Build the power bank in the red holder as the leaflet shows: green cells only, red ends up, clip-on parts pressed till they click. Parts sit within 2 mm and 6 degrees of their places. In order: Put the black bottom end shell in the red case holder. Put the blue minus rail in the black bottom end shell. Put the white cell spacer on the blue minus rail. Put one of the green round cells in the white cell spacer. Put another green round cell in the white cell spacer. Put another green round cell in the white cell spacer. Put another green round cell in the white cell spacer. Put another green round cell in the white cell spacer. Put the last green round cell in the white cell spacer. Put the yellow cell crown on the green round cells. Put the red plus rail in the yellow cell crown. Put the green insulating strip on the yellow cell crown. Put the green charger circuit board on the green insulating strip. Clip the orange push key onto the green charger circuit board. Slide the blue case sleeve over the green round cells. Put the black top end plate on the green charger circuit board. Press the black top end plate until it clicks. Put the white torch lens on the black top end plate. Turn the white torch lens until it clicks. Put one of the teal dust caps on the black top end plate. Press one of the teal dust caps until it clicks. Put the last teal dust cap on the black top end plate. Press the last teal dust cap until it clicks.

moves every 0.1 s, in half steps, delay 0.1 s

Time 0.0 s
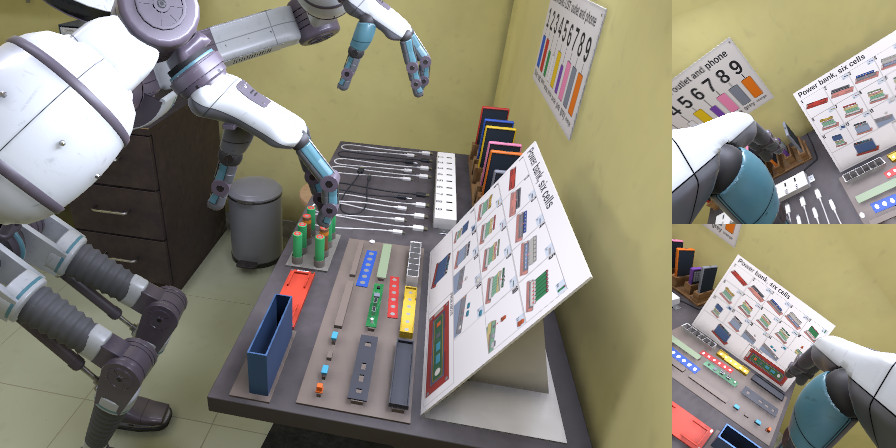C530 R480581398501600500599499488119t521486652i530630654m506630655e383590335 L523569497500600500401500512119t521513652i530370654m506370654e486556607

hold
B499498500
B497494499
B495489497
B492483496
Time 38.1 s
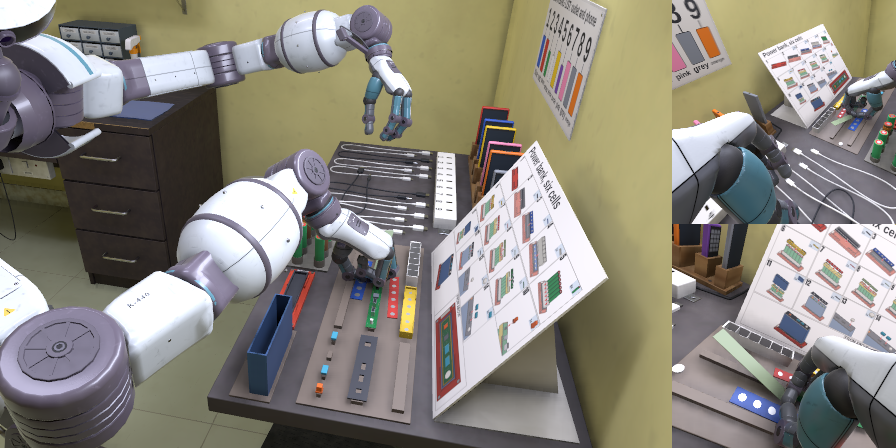C530 R518647444505599511596498472000t525551631i528567634m509555581e434607345 L527607540478595478427499568030t521467653i530417655m506417655e423590612

Rt499487502i498513502m500499509
Rt500489502i499510501m500500506
Rt500492501i500504500
Ri500502500
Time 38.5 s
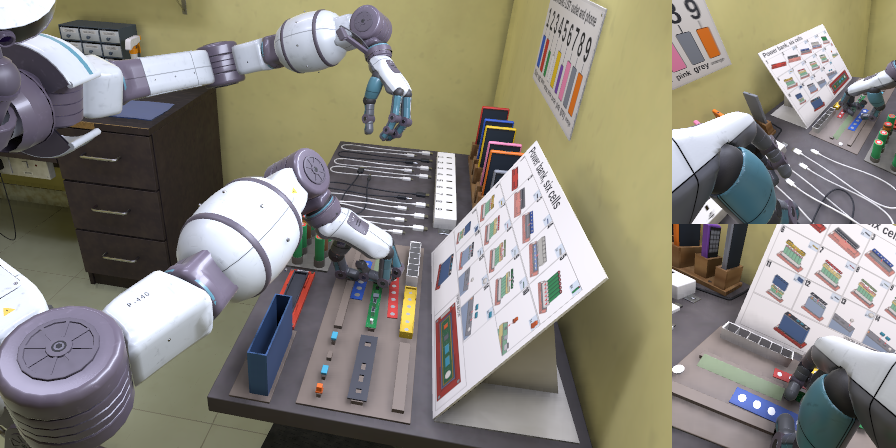C530 R518647444505599511596498472010t524537633i526581635m509554592e434607345 L527607540478595478427499568030t521467653i530417655m506417655e423590612

R500502500t500496501
R500492500t500501500i500498500m500500499
R500482500t500505498i500495498m500500497
R500482500t501509497i501492497m500499496
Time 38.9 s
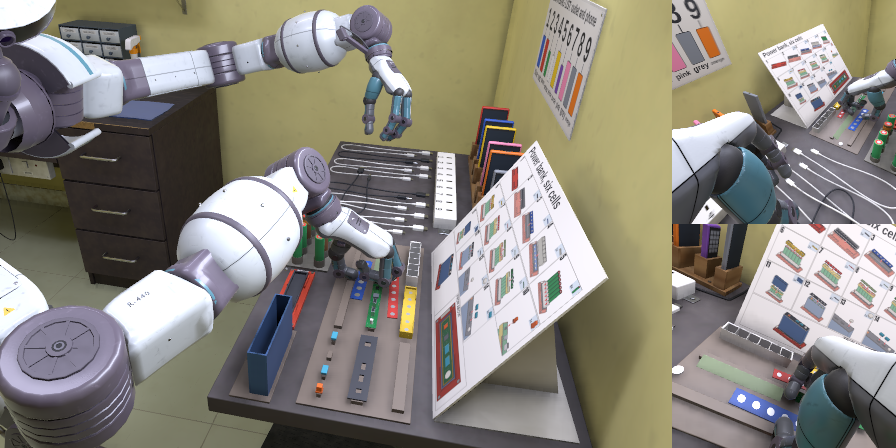C530 R518646444505599511596499472012t524535633i526580635m509554592e434607345 L528607540478595478427499568030t521467653i530417655m506417655e423590612

Rt501508498m500500496
Rt500497502i499504502m500501503
hold
R500500500500498500500
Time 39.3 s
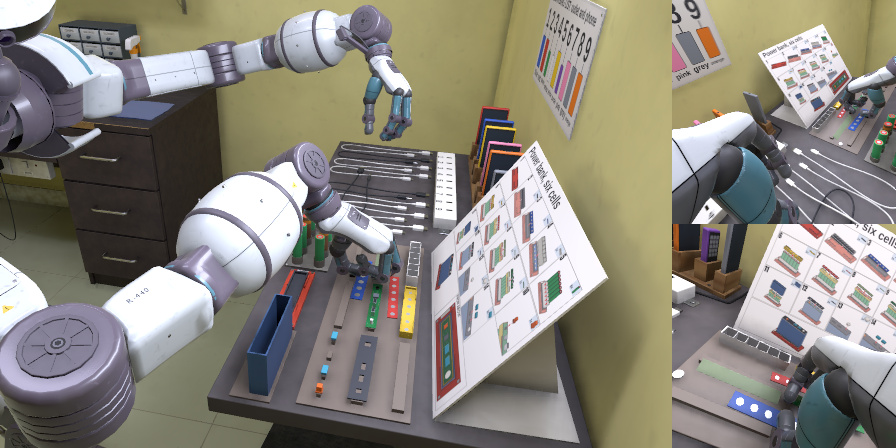C530 R518644444505599511596499472006t525540632i526578634m509554591e434606345 L527607540478595478427499568030t521467653i530417655m506417655e423590612

R497504500500494500500
R496508501500492500500
R497518500e494504492
R498524501502496499500e494506495
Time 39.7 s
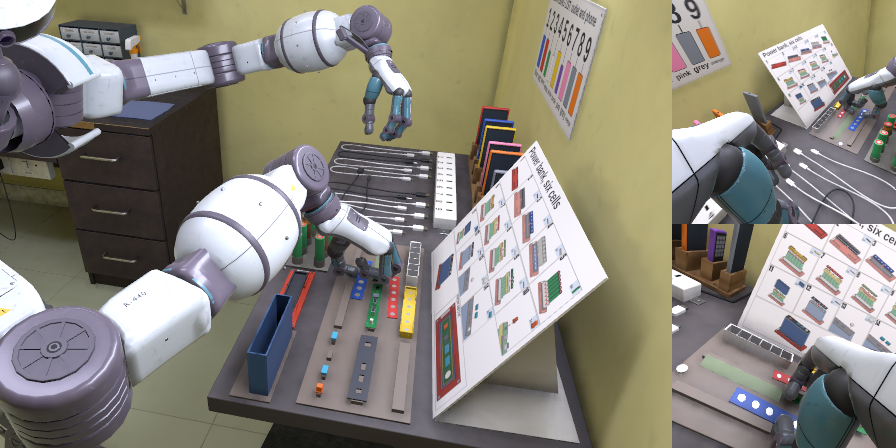C530 R517645444504599511597499476011t524536633i526580635m509555593e433607344 L527607540478595478427499568030t521467653i530417655m506417655e423590612

R500518500
hold
R500510500
Rt500501501i500498500
Rt500504501i501495500
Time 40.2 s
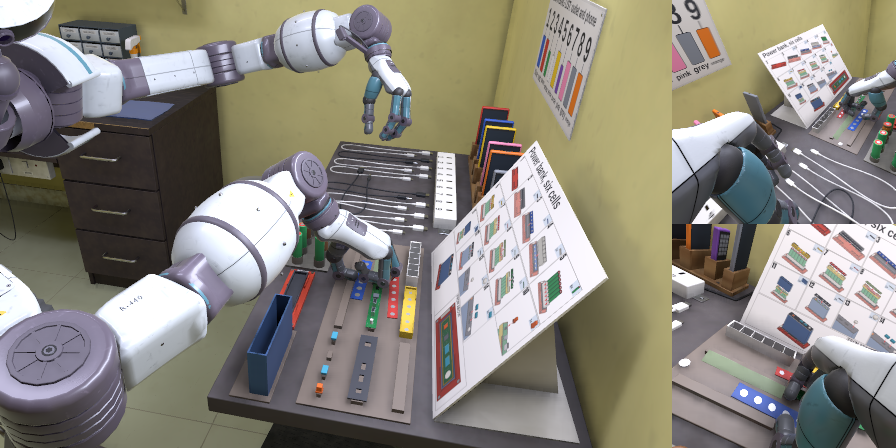C530 R517647444505599512597498477010t524537632i526580635m509555593e432607343 L527607540478595478427499568030t521467653i530417655m506417655e423589612

hold
Ri501495500
Ri500495500
Ri500495500
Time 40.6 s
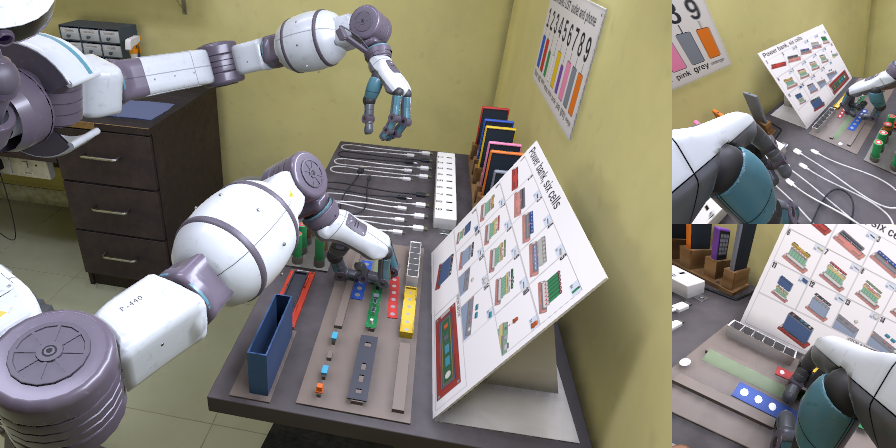C530 R517647444505599512597498477004t524541632i527575635m509555593e432607343 L527607540478595478427499568030t521467653i530417655m506417655e423589612

Rt500501502i501495500
Rt500502502i500499500
Rt500503501i500501499
Rt500503501
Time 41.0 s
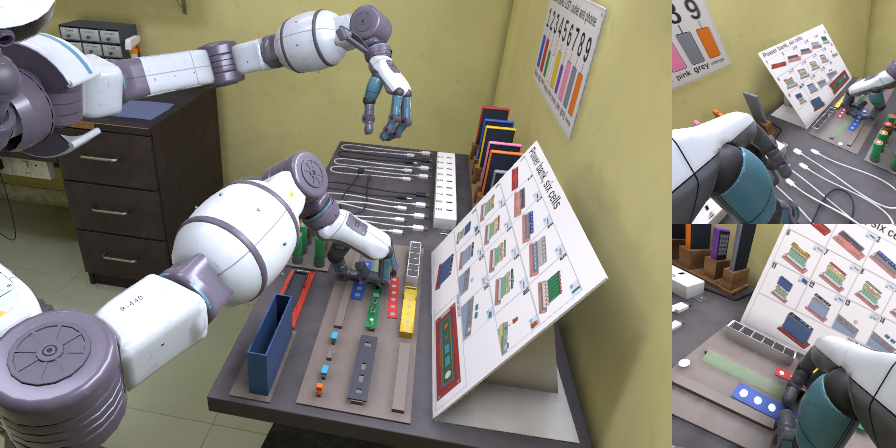C530 R517647444505599512597498477000t525543632i527572636m509555593e432607343 L527607540478595478427499568030t521467653i530417655m506417655e423589612

Rt500503501
hold
Rt500502501
Rt500502501
hold
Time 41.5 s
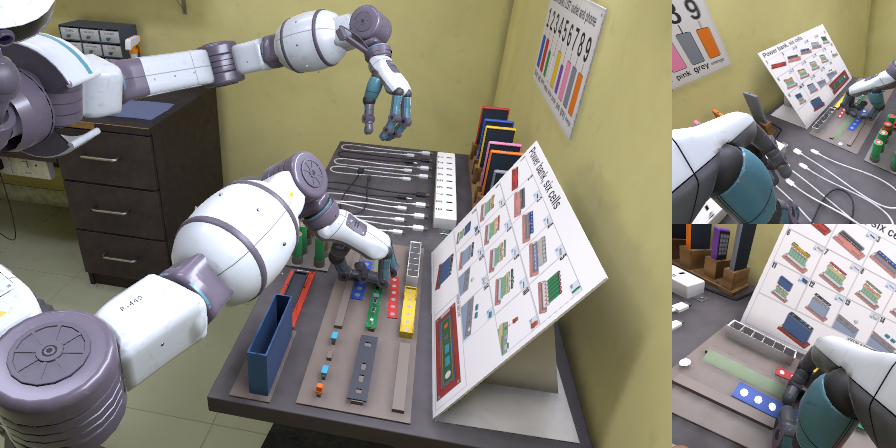C530 R517647444505599512597498477000t525548632i527573635m509555593e432607343 L527607540478595478427499568030t521467653i530417655m506417655e423589612

Rt500502501
Rt499502501
hold
Rt500497501
Rt500499500i500497499m500500498
Rt501503498i501494497m500499496
Rt501506497i502492496
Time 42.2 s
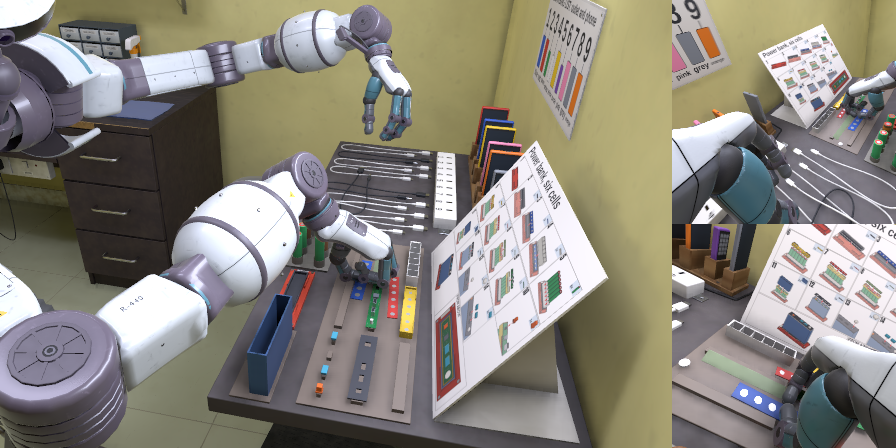C530 R517648444505599512597498477000t525550631i527572635m509555592e432607343 L527607540478595478427499568030t521467653i530417655m506417655e423589612

Rm500500496
Rt500504499i501494498m500500496
Rm500500496
Rt500504499m500500496
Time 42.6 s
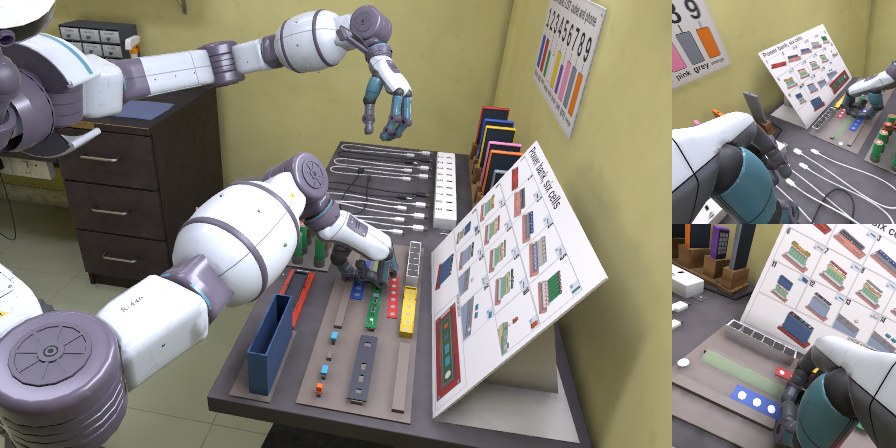C530 R517648444505599512597498477000t525553630i528570634m509554586e432607343 L527607540478595478427499568030t521467653i530417655m506417655e423589612

Rt500504499i501493497m500500496
Rm500500496
R497502500m500500496
R497500500
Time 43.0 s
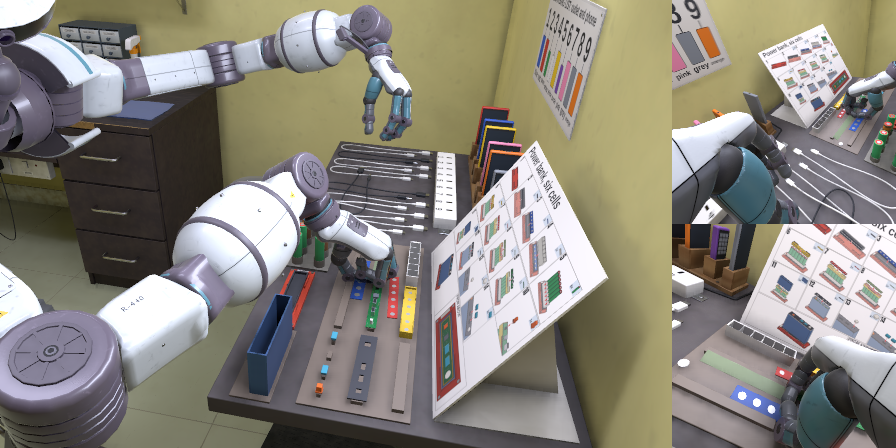C530 R517648444505599512597498477000t525554631i528569634m509554581e432607343 L527607540478595478427499568030t521467653i530417655m506417655e423589612

R498498501t499499500i500498498m500500502
Rt499490502i499505500m500500507
Rt499483504i498511501m500498510
Rt499485502m500499509
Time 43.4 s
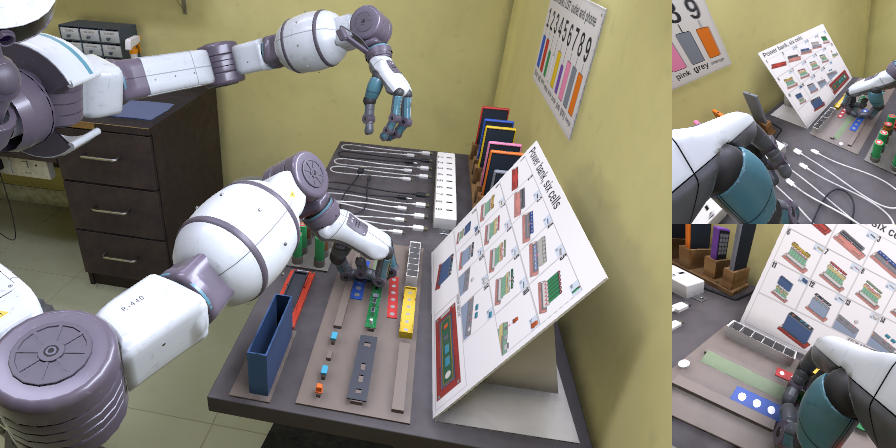C530 R517647444505599512597498477000t524548632i527572634m509554585e432607343 L527607540478595478427499568030t521467653i530417655m506417655e423589612

Rt500489501i499506501m499501506
R500504500t500492501
hold
R500500500
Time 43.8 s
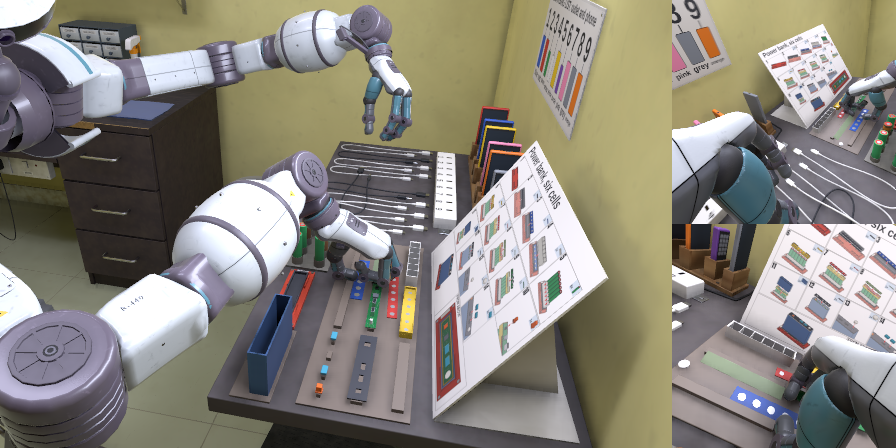C530 R517647444505599512597498477011t524536632i526580635m508554592e432607343 L527607540478595478427499568030t521467653i530417655m506417655e423589612

R500492500
R500482500
R500484500t500501500
Rt500503500
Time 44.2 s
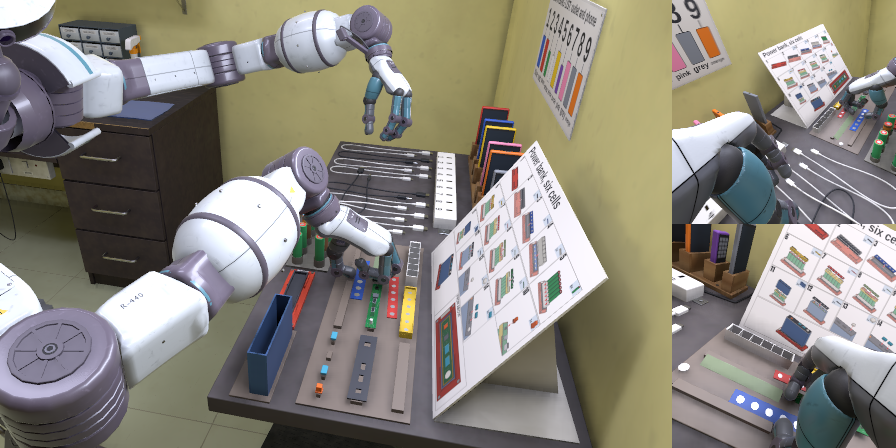C530 R517645444505599512597498477014t524533634i526580635m508554593e433606343 L528607540478595478427499568030t521467653i530417655m506417655e423589612

hold
hold
R497506500498504501500
R494512499498506501500
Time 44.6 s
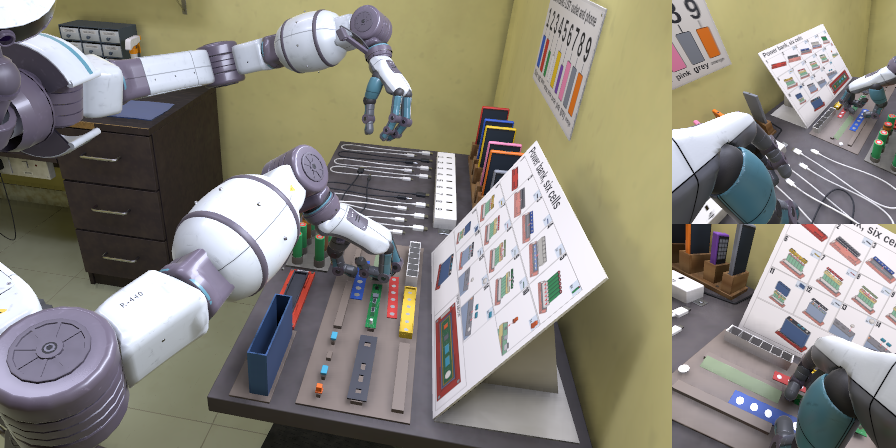C530 R517645444505599512597498476012t524535634i526580635m508554593e433606343 L527607540478595478427499568030t521467653i530417655m506417655e423589612

R496518501
R500520500
R500514500
R499510498
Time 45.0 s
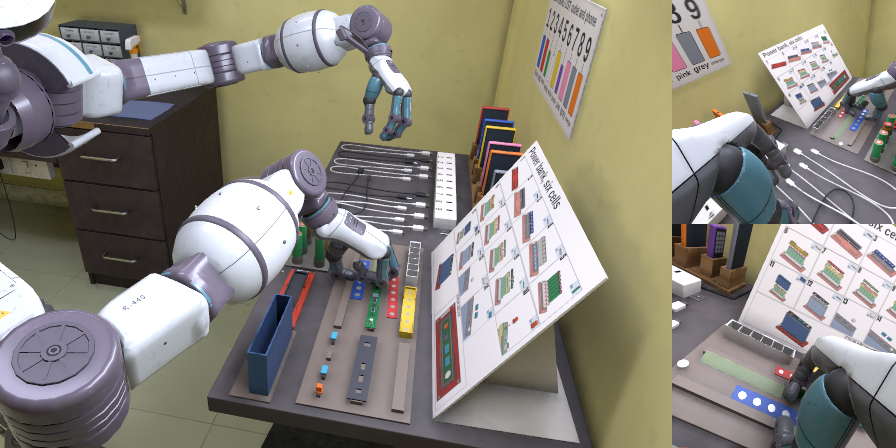C530 R516647444505599511597498474011t524536633i526580635m508554593e433608344 L527607540478595478427499568030t521467653i530417655m506417655e423589612

Rt500502500i500497501
Rt500503500i500496501
Rt500503500i500495500
Rt500503500i500495500
Rt500503500i500494500
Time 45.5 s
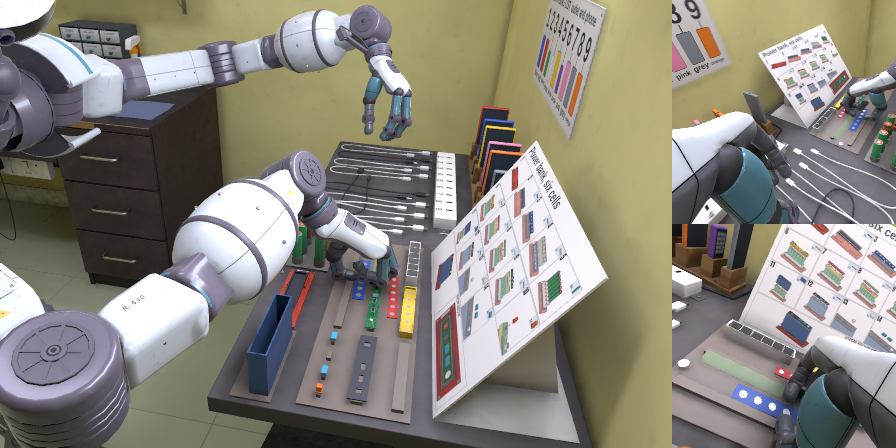C530 R516647445505599511597498475008t524538633i526578636m508554593e433608344 L527607540478595478427499568030t521467653i530417655m506417655e423589612

Ri501494500
Rt500503500i501494499
Rt500499500i500498499
Rt501503498i501495497m500500499
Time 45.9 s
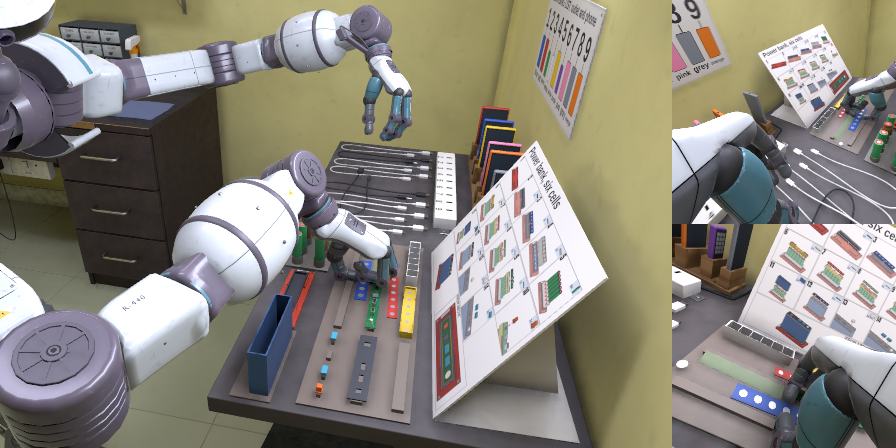C530 R517647444505599511597498475005t524540634i527576637m508554593e433608344 L527607540478595478427499568030t521467653i530417655m506417655e423589612

Rt501506497i501491496m501499496
Rt501508496i501489495
Rm500500496
Rt501509496i502489495m500500496
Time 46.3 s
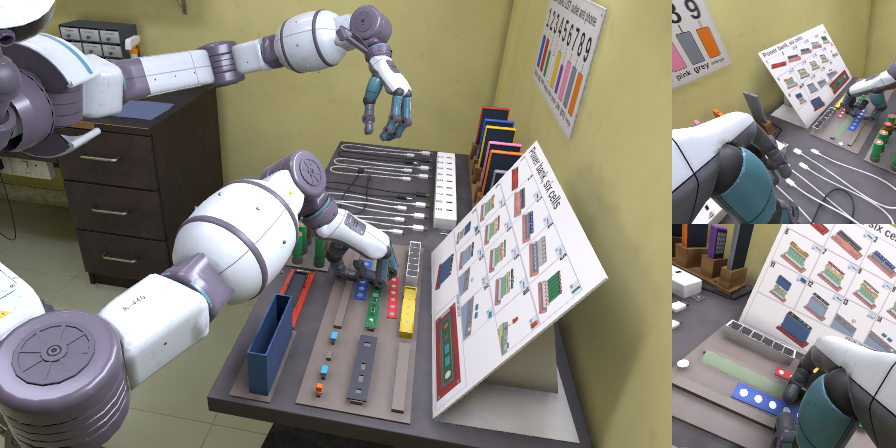C530 R517647445505599511597498475005t524540633i526576636m509553589e433608344 L527607540478595478427499568030t521467653i530417655m506417655e423589612

Rm500500496
Rm500500496
hold
Rm500500496
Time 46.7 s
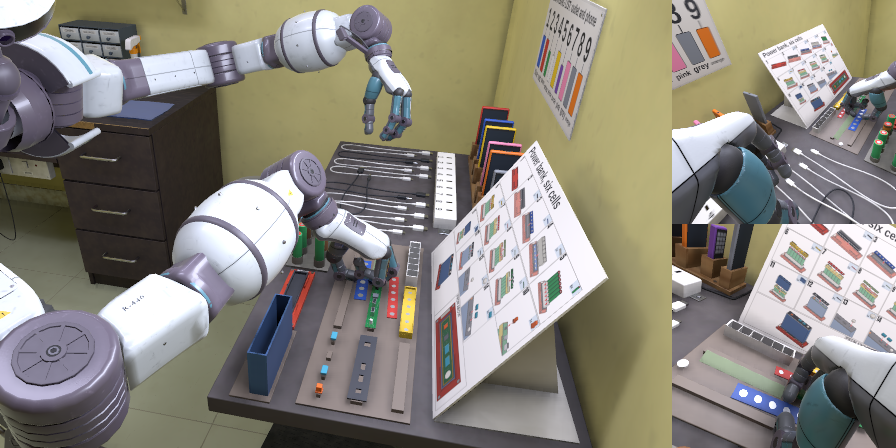C530 R517647444505599511597498475005t524540633i527576636m509554584e433608344 L527607540478595478427499568030t521467653i530417655m506417655e423589612

R499502498
R499486498e503486498
R499470498m500501498e504478499
R499458498e504478499
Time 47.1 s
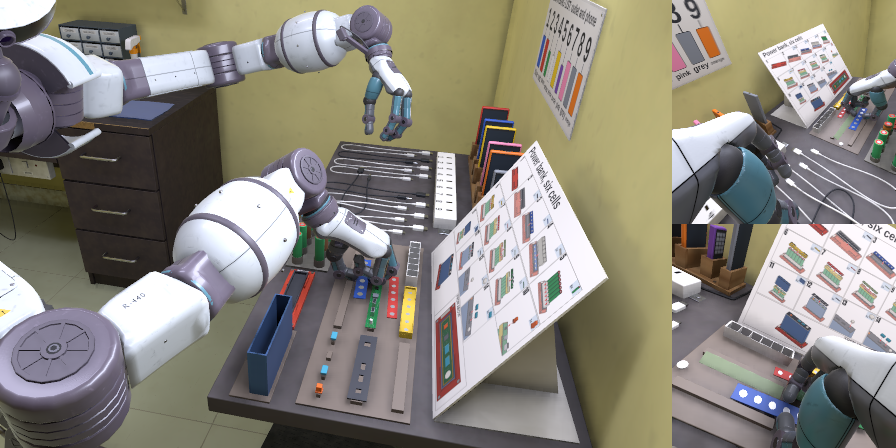C530 R516646444505599511597498474005t524540633i527576636m509554580e433607344 L528607540478595478427499568030t521467653i530417655m506417655e423590612

R497456500t501506497i501493497m500502499e504478499
R496458501t501504498i501495498m500501499e503480498
R493458497e500480497
R489462495e498480494
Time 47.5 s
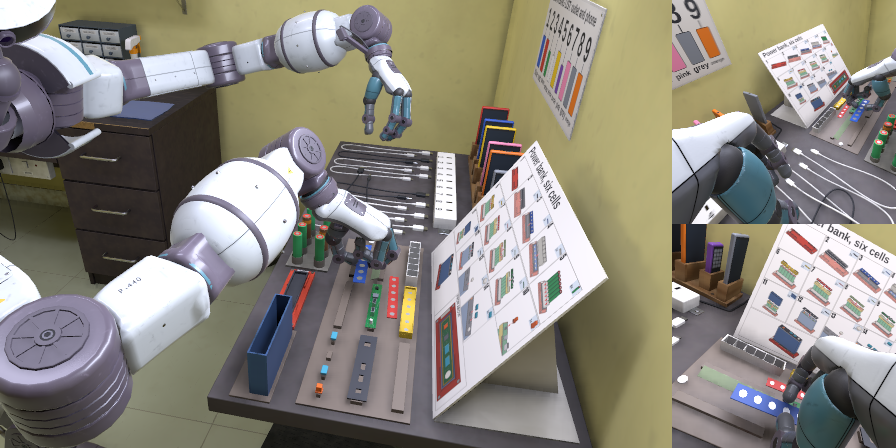C530 R516637444505599511597498474006t524539633i527576636m509556579e434602343 L527607540478595478427499568030t521467653i530417655m506417655e423590612

R483464493e497482492
R478466489e495484489
R464468484498502501500e490482482
R443468474494502502500e483476473
